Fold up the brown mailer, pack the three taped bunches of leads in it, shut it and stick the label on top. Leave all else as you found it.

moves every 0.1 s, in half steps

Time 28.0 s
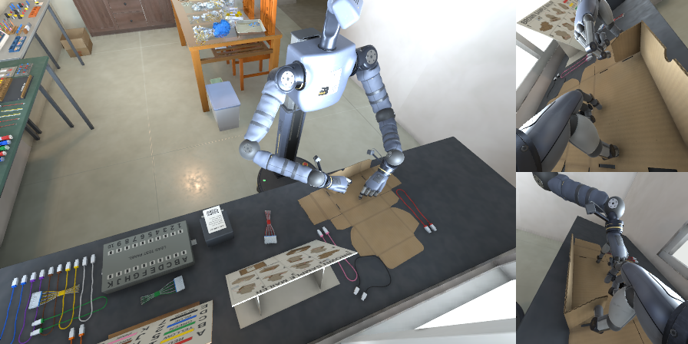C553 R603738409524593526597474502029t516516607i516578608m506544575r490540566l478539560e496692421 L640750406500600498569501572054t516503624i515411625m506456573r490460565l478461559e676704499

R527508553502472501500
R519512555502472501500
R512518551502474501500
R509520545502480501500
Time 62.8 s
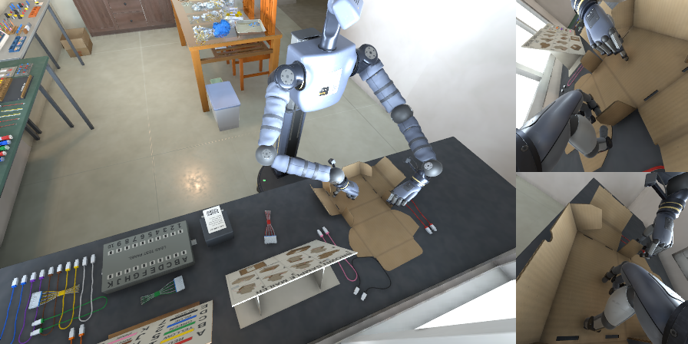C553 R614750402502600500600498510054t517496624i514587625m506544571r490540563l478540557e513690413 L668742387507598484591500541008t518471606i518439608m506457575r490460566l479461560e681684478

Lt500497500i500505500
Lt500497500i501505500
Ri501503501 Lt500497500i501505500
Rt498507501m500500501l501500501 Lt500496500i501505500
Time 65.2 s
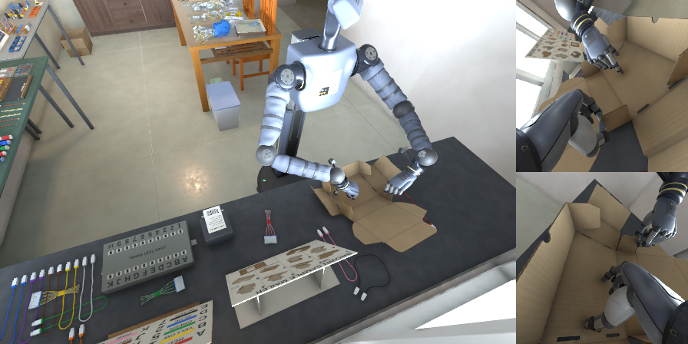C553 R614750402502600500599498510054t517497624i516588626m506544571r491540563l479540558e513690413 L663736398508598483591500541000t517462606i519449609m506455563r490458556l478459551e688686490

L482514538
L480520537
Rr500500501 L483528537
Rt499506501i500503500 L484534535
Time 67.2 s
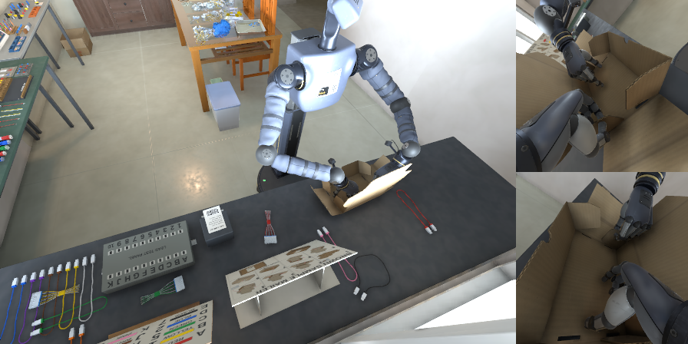C553 R614750402501600500599499510054t516497624i515588625m506544572r491540564l479540558e514690413 L656742414507598484591500542000t518463605i520450607m506455563r490458556l478458551e692691505

L499514509502496501500e507498516
L498510511502496501500
hold
Ri499502500 L498508503502498501500
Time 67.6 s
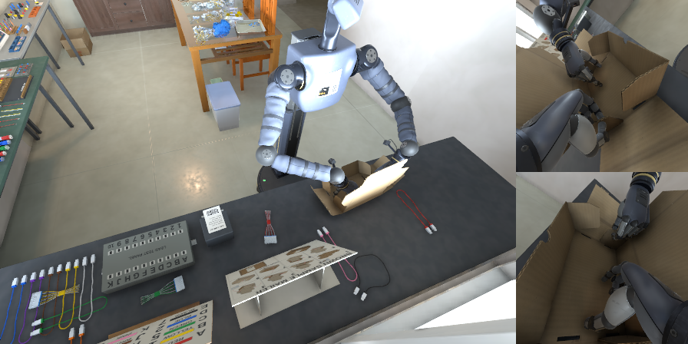C553 R614750402502600500599498510054t517497624i516588625m506544572r491540564l479540558e513690413 L656743416508598483590500544000t517463606i519449608m506455563r490458556l478458551e693691507

hold
Rm500500499
hold
hold
R489528498 L499510502
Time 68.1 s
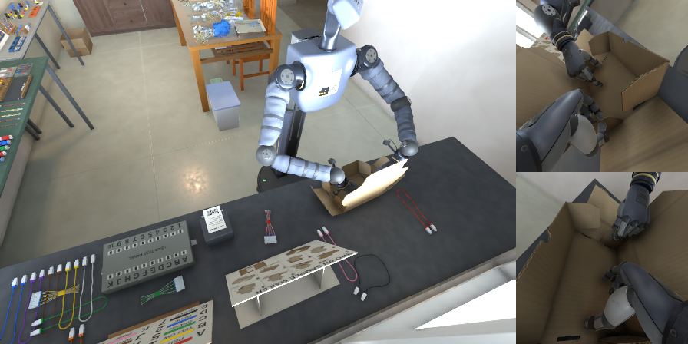C553 R614750402501600500599499510054t517497624i516588625m506544572r491540564l479540558e513690413 L655743416507598483590501544000t517463606i519449608m506455563r490458556l478458551e693691507

R492516498t498505500i499504500m500500501
R495502497t499501500i500505500m500500502r500500502l500500501 L499512502
R495482497t499499500i500505500m500500503
R494448499503504499500i500504500l500500501
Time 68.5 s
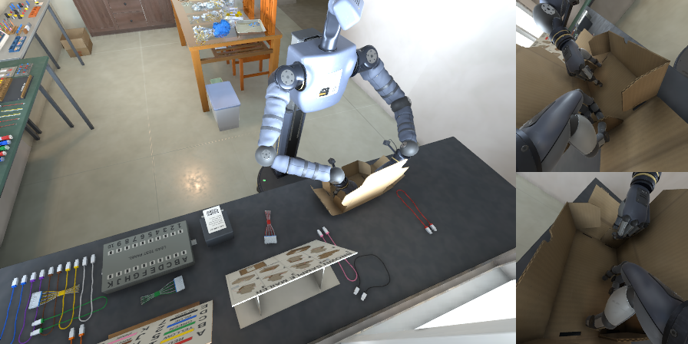C553 R613748402500600501599500510054t515499624i515594625m506544573r491540565l479540558e512689412 L655743415507598484590501544000t517463606i519449608m506455563r490458556l478458551e693691508

R491420499509510496500 L499510502
R484422500517516491500l500499501
R476440502523520488500
R473458503523522484500
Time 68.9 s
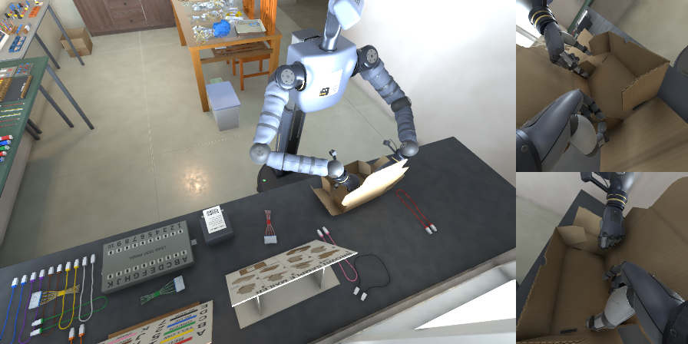C553 R610733403506599511600494499056t515498624i515595625m506544575r491540566l478539560e505685412 L655743415507598484590501544000t517463606i519449608m506455563r490458556l478458551e693691507

R474468505523522481500
R476476509520522477500
R478484510520520474500 L501510503
R478488510519518472500e447498531
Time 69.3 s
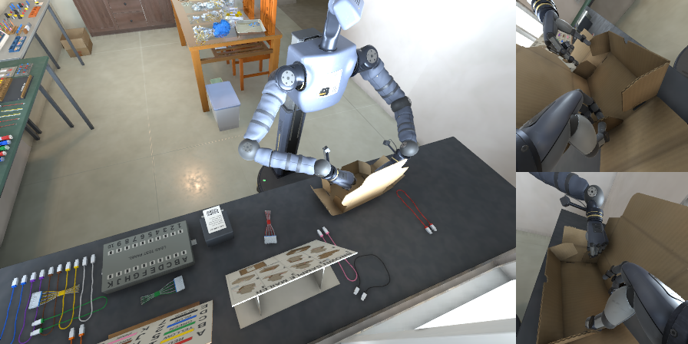C553 R605727405525594524596479482056t515498624i515595625m506544575r491540566l478539560e493685417 L655743416507598484590501544000t517463606i519449608m506455563r490458556l478458551e693691507

R478490510519520472500
R479492513518520473500
R479492513518518473500
R479492513516518472500
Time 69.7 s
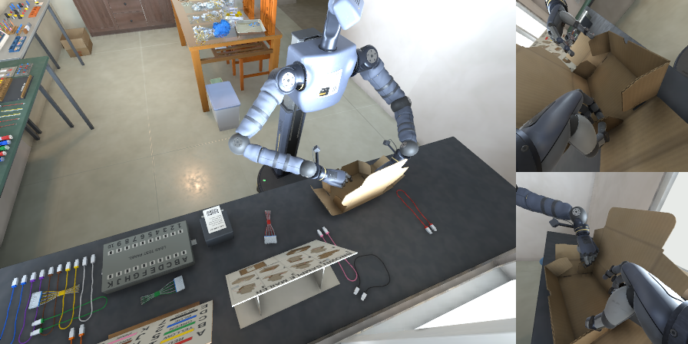C553 R601724408547583530586464465056t515498624i515595625m506544575r491540566l478539560e482684425 L655743415507598484590501544000t517463606i519449608m506455563r490458556l478458551e693691507

R477492512516520472500
R479492513518520473500
R479492513518520473500
R480492514516520472500
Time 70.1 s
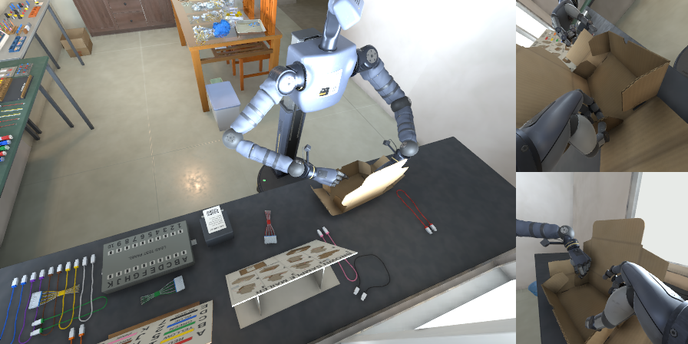C553 R597721411567568531572453448056t515498624i515595625m506544575r491540566l478539560e475688436 L655743415507598484590501544000t517463606i519449608m506455563r490458556l478458551e693691507

R480492514516520472500
R480494514516518472500
R480494514517518471500
R480492514519520472500
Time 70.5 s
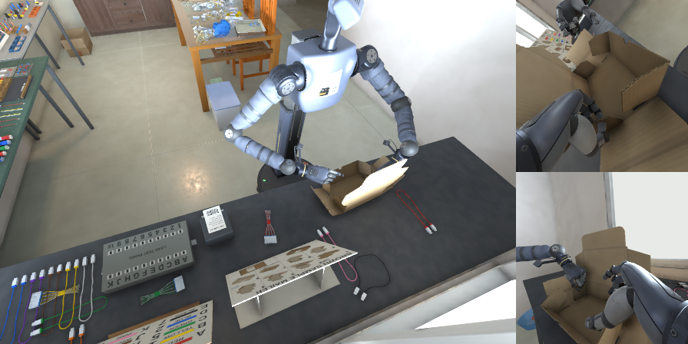C553 R593719413583548527553448433056t515498624i515595625m506544575r491540566l478539560e474700458 L655743416507598484590501544000t517463606i519449608m506455563r490458556l478458551e693691507

R482492515517518475500
R489496510509512484500
hold
R501502498501500498500
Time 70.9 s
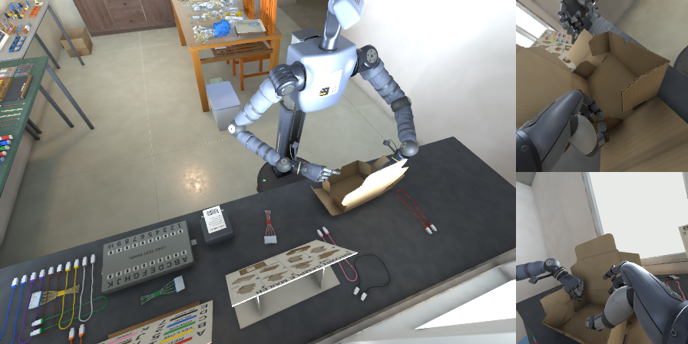C553 R590717415591536522540447425056t515498624i515595625m506544575r491540566l478539560e477706472 L655743416507598484590501544000t517463606i519449608m506455563r490458556l478458551e693691507

hold
hold
Lt502485492i503516487r500499500
hold
R502498501
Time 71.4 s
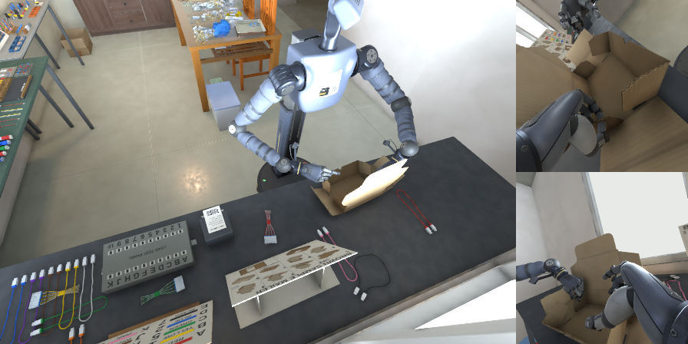C553 R590717415591536523540447425056t515498624i515595625m506544575r491540566l478539560e477706472 L655743415507598484590501544000t517463606i520449608m506455563r490457556l478458551e693691507

R501496503e491492495
R500496504e491492495
Re496496500
hold
hold
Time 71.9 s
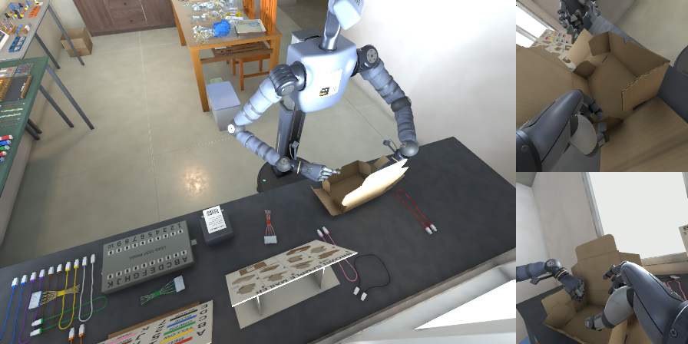C553 R590716416591536523540447425056t515498624i515595625m506544575r491540566l478539560e476705471 L655743415507598484590501544000t518463606i520449608m506455563r490457556l478458551e693691507

Ri500501500
Rt500492499i501510497m500503509r499500503l501500501
Rt499480495i503520492m498523533r498507526l501499512
Rt500473488i505527486m498561539r495539547l497518539
Rt503475484i505524485m498574523r494579537l492559540
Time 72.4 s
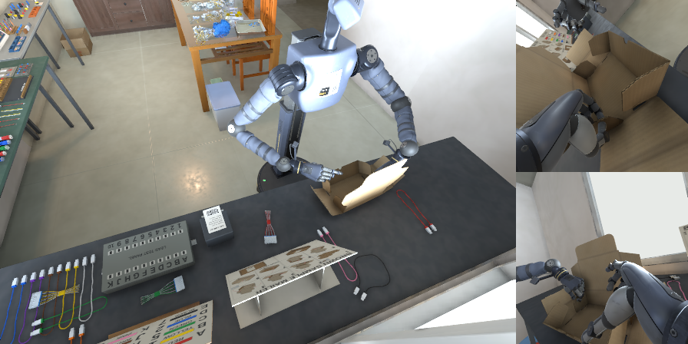C553 R590716416591536523540447425096t515474617i519619615m504583615r488560607l478545589e476705471 L655743415507598484590501544000t518463606i520449608m506455563r490457556l478458551e693691507

Rt502484487m500564500r499576514l489581513
Rt498493493l492565487
Rt498498497r503515494l498531480
Rt498499499m500503498r501510494l501511489
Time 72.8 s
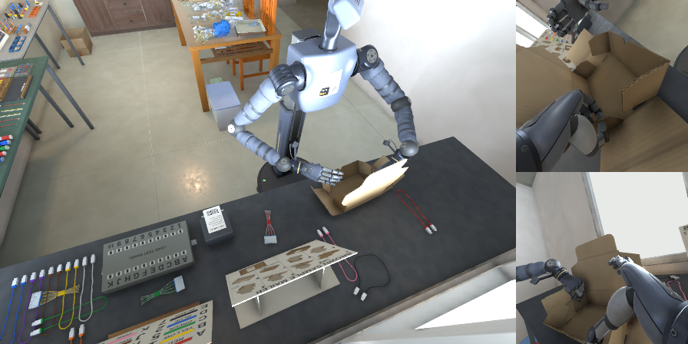C553 R590716416591536523540447425096t515464607i521629607m504630609r488624609l469622587e476705471 L655743415507598484590501544000t518463606i520449608m506455563r490457556l478458551e693691507

R502508501t500506505i500493506m500491507r500495505l504495505
R505524503t500512510i500488510m500487510r500490508l503490510
R509536505i500488509m500487509r500488509
R511540504t500510506i500494504m500495504r500496503
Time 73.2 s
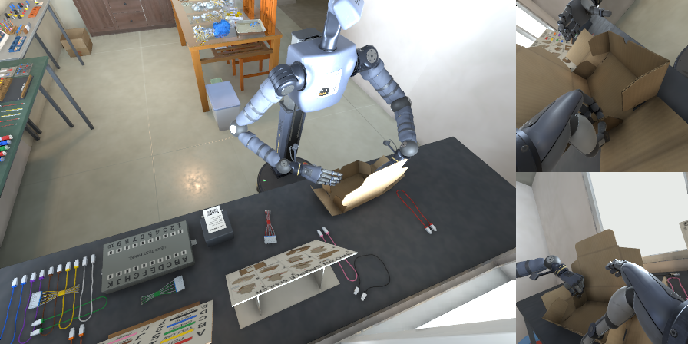C553 R591722417591536523540447425096t515475616i521618617m504617618r488616616l472613596e479707473 L655743415507598484590501544000t518463606i520449608m506455563r490457556l478458551e693691507

R511540504t500504503m500501500r500498501
R510540503t500497498i500499501m500500499
R511538497t500492495m500497502r500499501
R514530488501498503500t500499499i500497502
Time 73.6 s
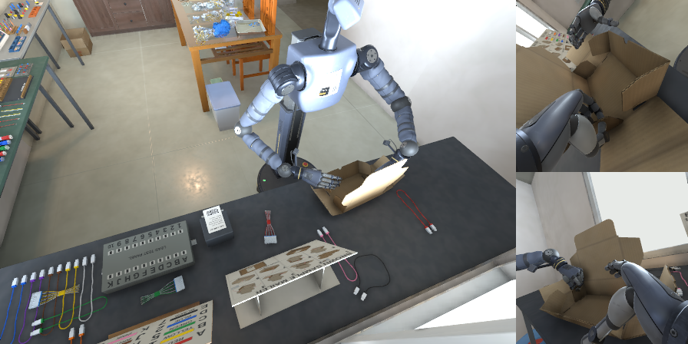C553 R593730417591536523540448425096t515472614i521616618m504616619r488615617l472613596e484711476 L655743415507598484590501544000t518463606i520449608m506455563r490457556l478458551e693691507

R516522477502498504500t500503502
R515514470505500503500
R517508466505500503500t500504502
R517506466505500503500t500503501i500499500m500498500r500495503l500494504e508502458
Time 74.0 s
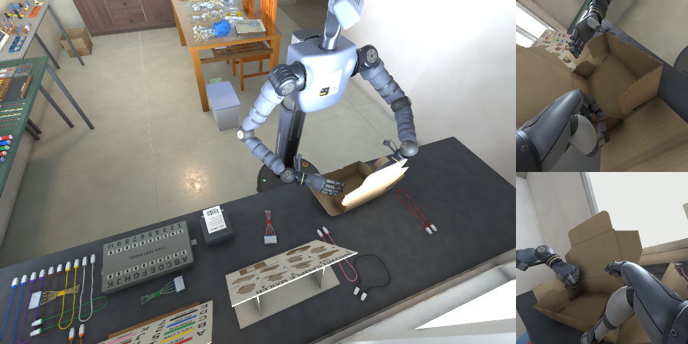C553 R597733410590537525542451424096t515477617i521614619m504615621r488615617l472612596e488713470 L655743415507598484590501544000t518463606i520449608m506455563r490457556l478458551e693691507

R516508468505500503500t500504501i500498501e508500458
R515510470507500504500i500498501m500498501l500496503 Lt502486493i503516487
R512510475510500506500t500504502i500497502m500497502r500497502l500498502
R508508486512500507500t500499500i500502500m500502500r500505497l500505496
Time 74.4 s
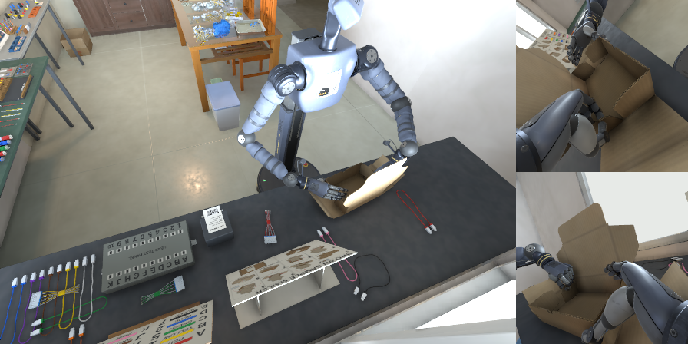C553 R599735405588538528543457421096t516481619i521612620m504612622r488610620l472607601e489712462 L655743416507598484590501544000t518463606i520449608m506455563r490457556l478458551e693691508

R504510493514502508500l500505496
R505510496516502509500t499498499i500502499
R505510496516500509500
R503508495514500508500
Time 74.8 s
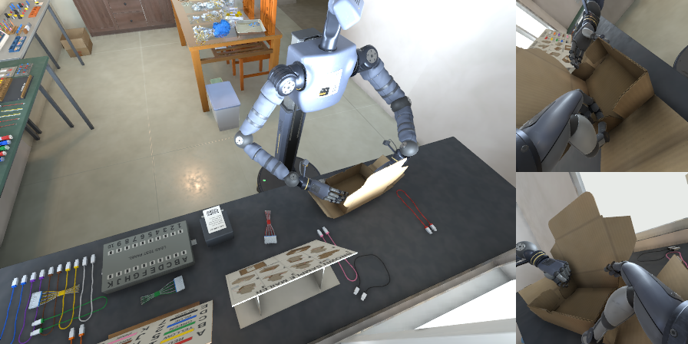C553 R600736404586540532545469417096t515479618i521614620m504615621r491616616l472612596e486709455 L655743416507598484590501544000t518463606i520449608m506455563r490457556l478458551e693691508

R502510497512500507500r497499500
Rr497499501
Rt501499500i500496502m499496502r494496503l500496503
Rt501500500i500495503m499494503r495489506l500495504
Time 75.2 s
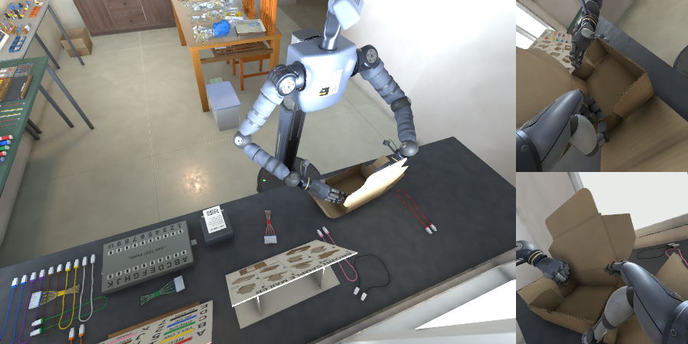C553 R600736404585541532546471416096t514478618i521612621m505614621r493616617l472610598e485707452 L655743416507598484590501544000t518463606i520449608m506455563r490457556l478458551e693691507

Ri500495503m499494503r495493504l500495504
R501510498506500501500i500495503m499494503r495493504l500495503
Ri500495502m499495502r495493503l500496503
Rt500501501i500499501m499499500r495490503l500496502
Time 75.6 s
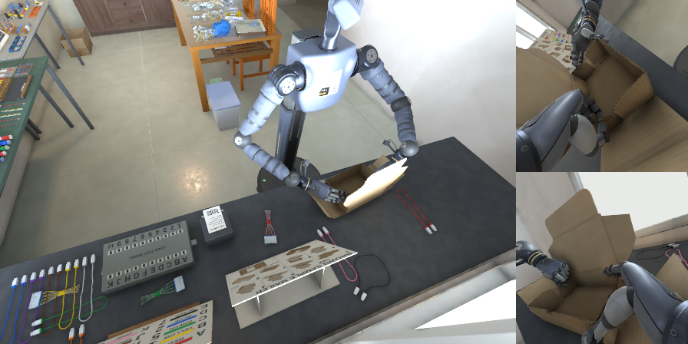C553 R600736404585541532546471416096t515479618i521606624m505608625r493613619l472604602e485707452 L655743416507598484590501544000t518463606i520449608m506455563r490457556l478458551e693691507

Rt500506503i500498501m499499500
Rt501507502
Rt501507502i500496501m499498500r495491503l500499501
Rt501505502m499498501r495491503
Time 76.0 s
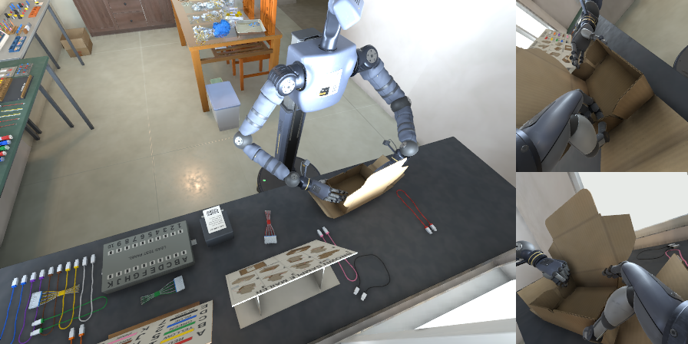C553 R600736404585541532546471416096t515485620i521603625m505607624r493611619l472602603e485707452 L655743416507598484590501544000t518463606i520449608m506455563r490457556l478458551e693691507

Ri500498501r495490503l500498501
Rt501505502i500498501m499497501l500498501
Rt501507503i500496502m499496501r495489503l500498501
Rt501507502i500495501
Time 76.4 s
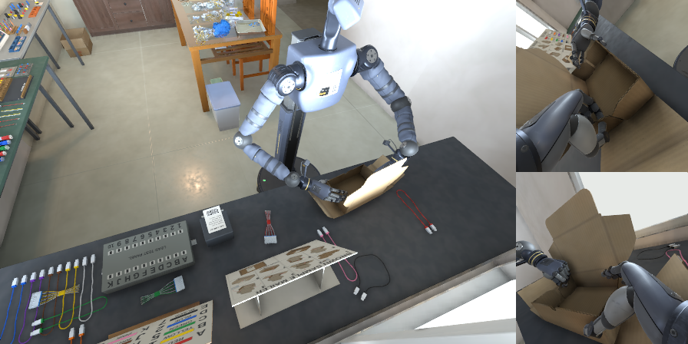C553 R600736404585541533546471416096t515489622i521599626m505604625r493608619l472600605e485707452 L655743416507598484590501544000t518463606i520449608m506455563r490457556l478458551e693691508

Rt501508502i500496501m499496500
Rt501509502i500497501m499496500r495490502l500499501
Ri500497501r495490502
Rt500506502i500498500r495490502l500498501
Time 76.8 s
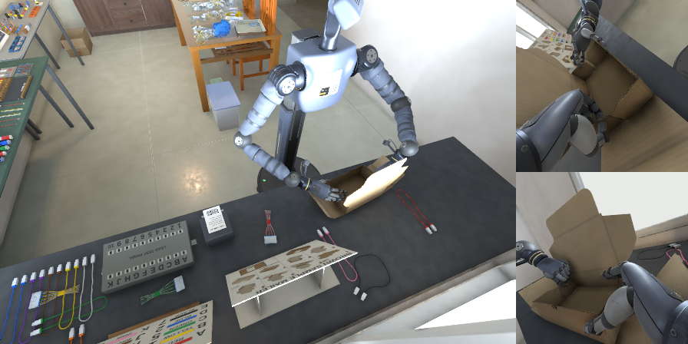C553 R600736404585541533546471416091t515491623i521595627m505600625r493606619l472598606e485707452 L655743416507598484590501544000t518463606i520449608m506455563r490457556l478458551e693691507

Rt500505502i500500499
Rt501508503i500497499m499495500r495485502l500495502
Rt501506502i500498499
Rt501506502i500499499
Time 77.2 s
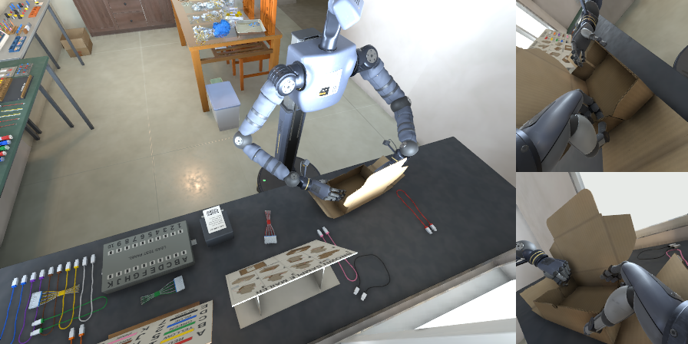C553 R600736404585541533546471416088t514490624i521592626m505595625r493598620l472592608e485707452 L655743416508598484590501544000t518463606i520449608m506455563r490457556l478458551e693691507

Rt501505502m499500500r495492502
Ri500502500 L501502498500500500500
hold
Rt501507502
hold
Rt500505502 Lt502490496i502511492
Rt500503501 Lt500498499i500503498
Lt500501500i500499500
Ri500501500m499501500 Lt500503500i500498500
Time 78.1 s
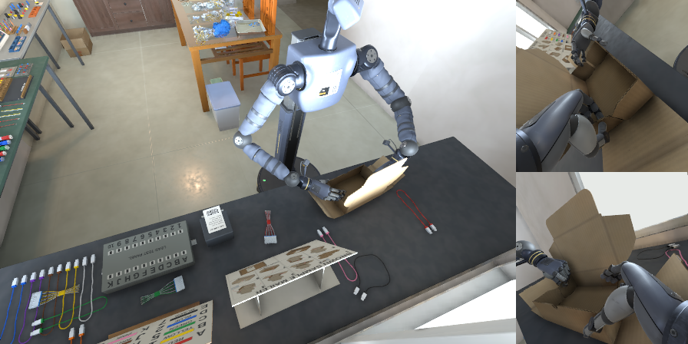C553 R600736404585541533546471416092t514487623i521594626m505596626r493597621l472592608e485707452 L656743416508598483590501544000t517464606i519449608m506455563r490457556l478458551e693691508

Lt500504501i500496500
Lt500506500i499493500m500500501r500500501l500500501
Rt501504501 Lt500508500i499487500m500501505r500502503
Lt500505500i499489500m500500506r500501503l501502505
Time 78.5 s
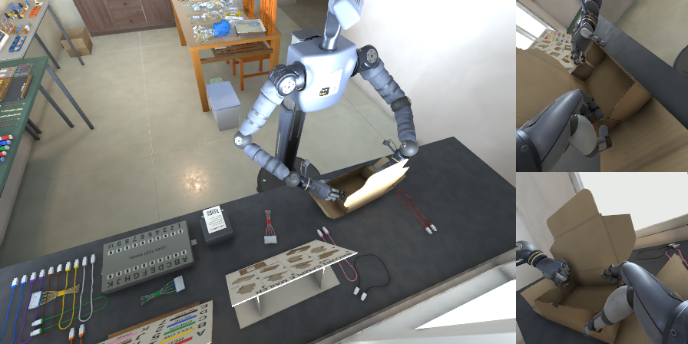C553 R600736404585541532546471416091t515490624i521595626m505596626r493596621l472592608e485707452 L656743416508598484590501544010t517472606i518438608m506456566r490458558l478459552e693691508

Lt500502500i499493500m500500506r500502506l500501503
Li499498500m500500506r500500504l501503504
L501500498t500505500i499494500m500501505r500500504l501502503
L500498500t497511502i498488500m500501505r500500502l501501503
